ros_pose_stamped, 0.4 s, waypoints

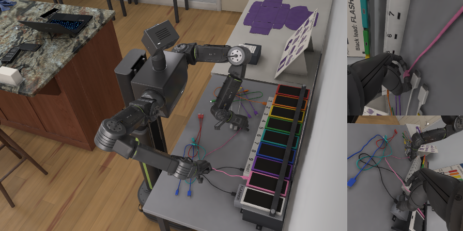R 385 -347 160, 34 0 -94, 0 100 0, 16, tips 14 19 91, 14 59 92, 6 37 62, -8 34 55, -18 33 50. L 429 114 3, 7 55 -83, -99 12 -1, 4, tips 14 -26 90, 20 -50 90, 5 -36 61, -8 -33 54, -18 -33 49. Base. Camera 712 -1091 1370, -35 61 -71, 91 39 -11
right_pose: {position: {x: 0.3845, y: -0.3470, z: 0.1602}, orientation: {x: 0.001, y: 0.985, z: 0.002, w: 0.173}}
right_gripper: {position: 0.0158}
right_thumb: {thumb_x: 0.0141, thumb_y: 0.0194, thumb_z: 0.0909}
right_index: {index_x: 0.0140, index_y: 0.0588, index_z: 0.0915}
right_middle: {middle_x: 0.0056, middle_y: 0.0367, middle_z: 0.0622}
right_ring: {ring_x: -0.0082, ring_y: 0.0341, ring_z: 0.0552}
right_little: {little_x: -0.0180, little_y: 0.0328, little_z: 0.0500}
left_pose: {position: {x: 0.4286, y: 0.1143, z: 0.0031}, orientation: {x: -0.635, y: 0.716, z: 0.190, w: 0.220}}
left_gripper: {position: 0.0043}
left_thumb: {thumb_x: 0.0139, thumb_y: -0.0262, thumb_z: 0.0901}
left_index: {index_x: 0.0203, index_y: -0.0498, index_z: 0.0904}
left_middle: {middle_x: 0.0051, middle_y: -0.0364, middle_z: 0.0608}
left_ring: {ring_x: -0.0083, ring_y: -0.0334, ring_z: 0.0540}
left_little: {little_x: -0.0176, little_y: -0.0327, little_z: 0.0488}
base: {forward: 0.0000, left: 0.0000, turn_left: 0.000}

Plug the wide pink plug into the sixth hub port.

right_pose: {position: {x: 0.3848, y: -0.3476, z: 0.1602}, orientation: {x: 0.001, y: 0.985, z: 0.002, w: 0.172}}
right_gripper: {position: 0.0161}
right_thumb: {thumb_x: 0.0142, thumb_y: 0.0193, thumb_z: 0.0909}
right_index: {index_x: 0.0137, index_y: 0.0588, index_z: 0.0915}
right_middle: {middle_x: 0.0056, middle_y: 0.0367, middle_z: 0.0623}
right_little: {little_x: -0.0178, little_y: 0.0329, little_z: 0.0501}
left_pose: {position: {x: 0.4279, y: 0.1147, z: -0.0005}, orientation: {x: -0.633, y: 0.717, z: 0.193, w: 0.219}}
left_gripper: {position: 0.0000}
left_thumb: {thumb_x: 0.0179, thumb_y: -0.0512, thumb_z: 0.0741}
left_index: {index_x: 0.0204, index_y: -0.0273, index_z: 0.0737}
left_middle: {middle_x: 0.0051, middle_y: -0.0364, middle_z: 0.0567}
left_ring: {ring_x: -0.0083, ring_y: -0.0334, ring_z: 0.0510}
left_little: {little_x: -0.0172, little_y: -0.0327, little_z: 0.0457}
